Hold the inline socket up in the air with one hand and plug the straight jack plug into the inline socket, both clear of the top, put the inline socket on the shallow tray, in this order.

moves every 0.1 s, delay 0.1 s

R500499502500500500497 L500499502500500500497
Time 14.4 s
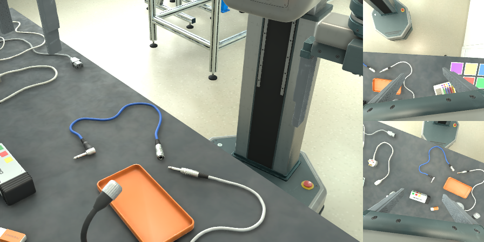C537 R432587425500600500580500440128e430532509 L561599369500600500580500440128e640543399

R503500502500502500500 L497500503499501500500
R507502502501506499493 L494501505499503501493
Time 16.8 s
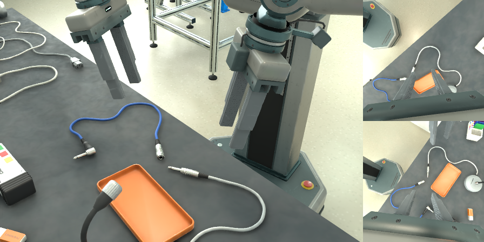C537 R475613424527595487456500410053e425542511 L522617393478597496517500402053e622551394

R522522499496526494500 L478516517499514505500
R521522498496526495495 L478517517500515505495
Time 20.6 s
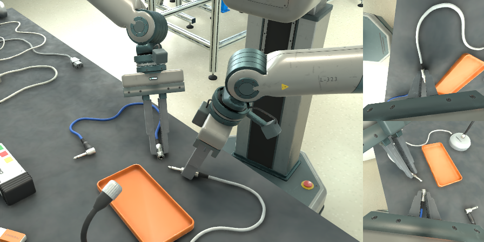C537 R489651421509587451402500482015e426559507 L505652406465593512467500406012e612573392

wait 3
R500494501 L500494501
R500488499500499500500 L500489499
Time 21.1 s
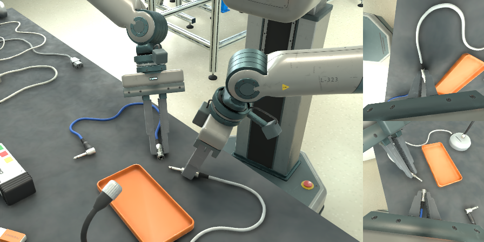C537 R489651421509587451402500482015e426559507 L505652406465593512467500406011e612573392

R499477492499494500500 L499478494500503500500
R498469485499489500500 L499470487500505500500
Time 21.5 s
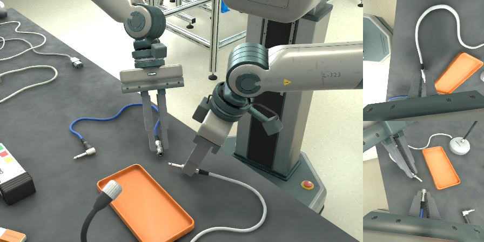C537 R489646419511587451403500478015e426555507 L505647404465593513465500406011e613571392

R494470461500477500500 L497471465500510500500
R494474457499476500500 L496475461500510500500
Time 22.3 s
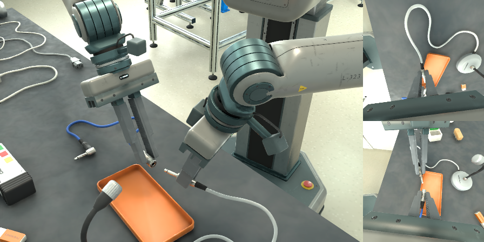C537 R485632393532587463424500435015e434556497 L503633381469593521445500416011e605567392

R501494475498486500500 L494493476499506500500
R502496485499491500500 L494495486499504500500
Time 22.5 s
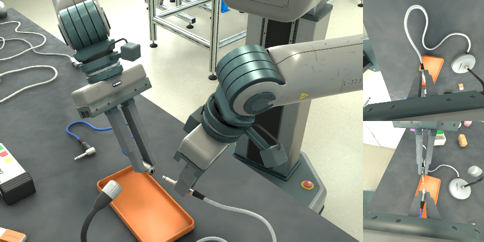C537 R485631388536587466430500428015e439560492 L502632376470593522442500418011e601566392

R502497493
hold
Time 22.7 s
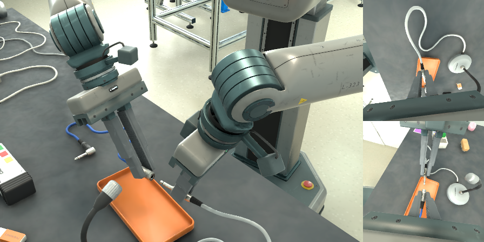C537 R485631383539586468437500423015e443562488 L501631371471593523439500421011e598566392

R501499501500499500500
hold
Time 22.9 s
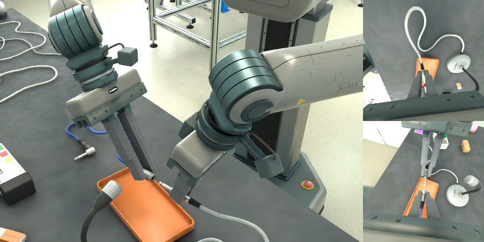C537 R486631382539586469438500422015e444563488 L500631371471593523439500421011e598566392

hold
hold
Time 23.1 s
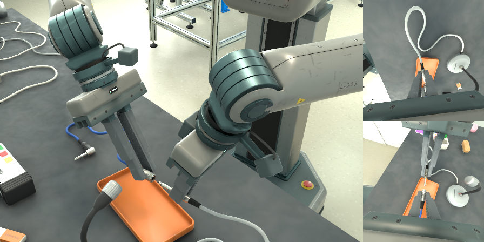C537 R486631382540586469438500421015e444563487 L500631371471593523439500421011e598566392

L497499504
L494498506
L492498508
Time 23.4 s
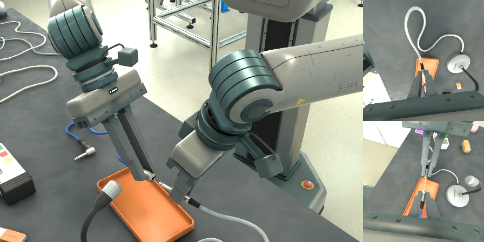C537 R486631382540586469438500421015e444563487 L500631371471593523439500421011e597566392

L493498507
L493499507
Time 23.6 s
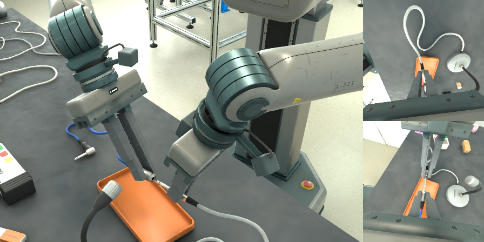C537 R486631382540586469438500421015e444563487 L499631372471593523439500421011e597566392

L494499506
L492499508
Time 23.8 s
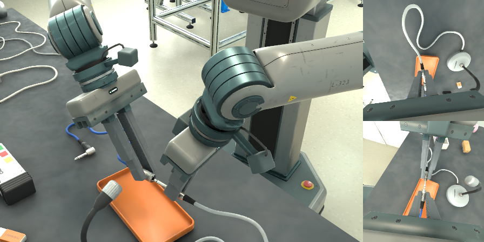C537 R486631382540586469438500421015e444563487 L498630372471593522439500421011e596566392

L490499509
L488499511
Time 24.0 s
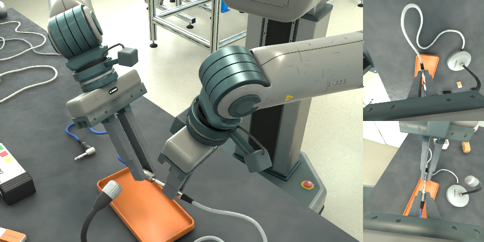C537 R486631382539587469438500421015e444563487 L497631373471593523439500421011e595566392

L487499512
R501498501 L486498513
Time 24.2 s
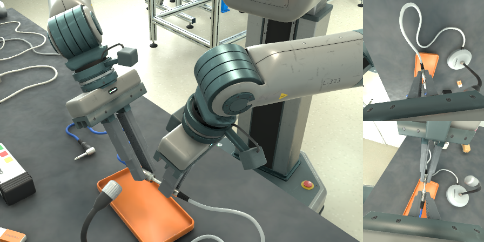C537 R485631382539587469438500421015e444563487 L495631374471593522439500421011e594566393

L484498514e484498502
L485499513
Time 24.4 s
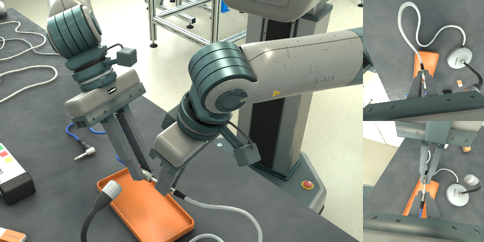C537 R485631382539587469438500421015e444563487 L494631376471593522439500421011e593566393

L484498515
L485498515
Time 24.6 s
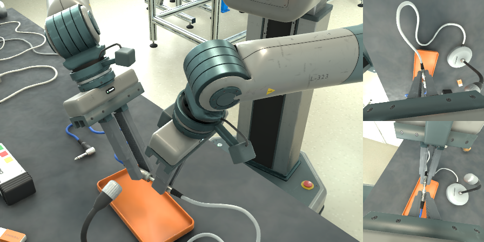C537 R484631383539587470438500421015e444563488 L493631376472593521439500421011e592565393

L487498514
hold
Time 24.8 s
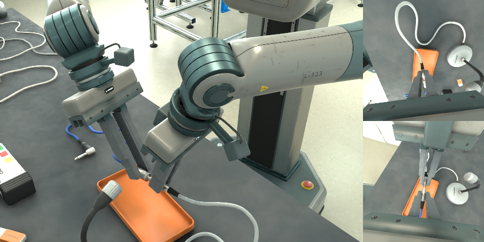C537 R484631383538587470438500421015e444563488 L491631377472594521439499421011e590565393

L494498507
L499498504
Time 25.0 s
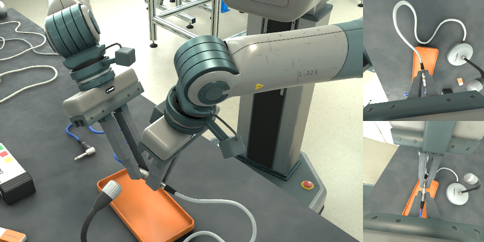C537 R484631383538587470438500421015e444563487 L490631378472594521439500421011e589565393

L504498500
L507498498
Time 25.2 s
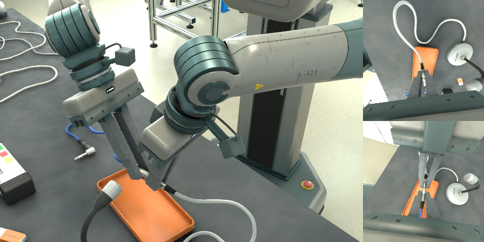C537 R484631383538587470438500421015e444563487 L490631378472594521439500421011e589565393

L508498497
L506499497
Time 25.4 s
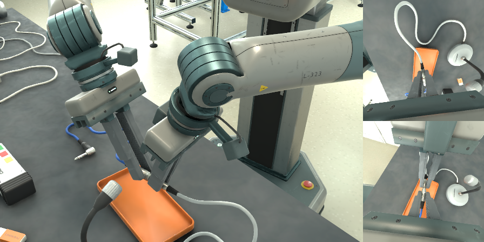C537 R485631382539587470438500421015e444563487 L491631377471593522439500421011e590565393

hold
hold
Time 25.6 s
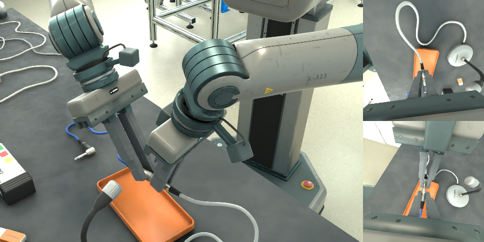C537 R486631382539587469438500421015e445563487 L492631377471593523439500421011e592565393

hold
L502499500500500500524
hold
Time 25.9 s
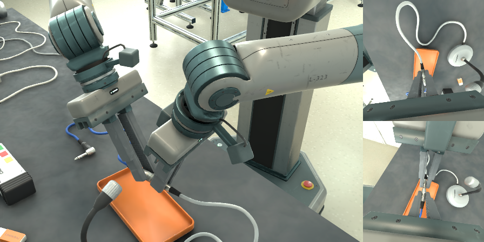C537 R486631382539587469438500421015e445563487 L492631377471593523438500421011e592566393

hold
hold
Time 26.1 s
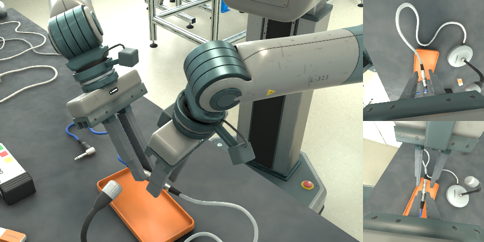C537 R486631382540586469438500421015e444563487 L493631376471593523438500421035e592566393

R500499502 L501497501
R500503502 L504488499
R499509502 L510478497500500500504
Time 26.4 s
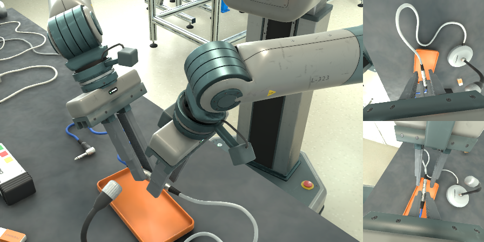C537 R486631382540586469438500421015e444563487 L493631376471593523438500421035e592566393

R499519503499500499500 L519469494
R499528503498500498500 L529466492500500500506e521484498
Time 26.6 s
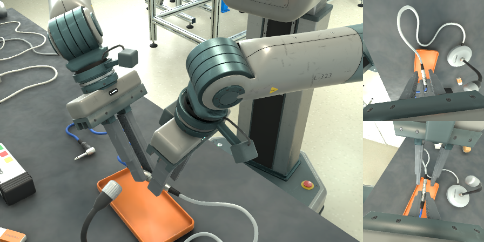C537 R486632382540586469438500421015e444564487 L494628376471593523438500421035e593565393

R499535503497501497500 L536469491e527485498
R499538502497501497500 L538475491e528489498
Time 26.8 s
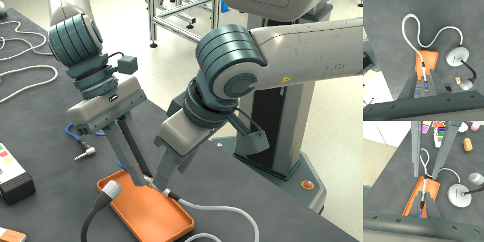C537 R485635382540586469438500421015e444566487 L497623375471593523438500421041e596562392

R500534502 L532484494e523494499
R500528501 L523490496
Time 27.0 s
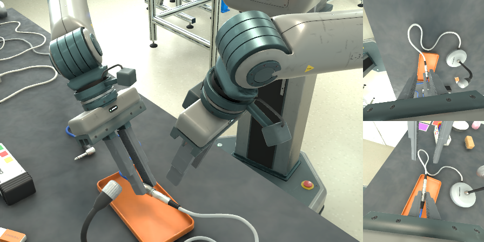C537 R485641383542585467438500421015e443571488 L503619373470593523439500421041e602560392

R500519502 L513494499
R500511502
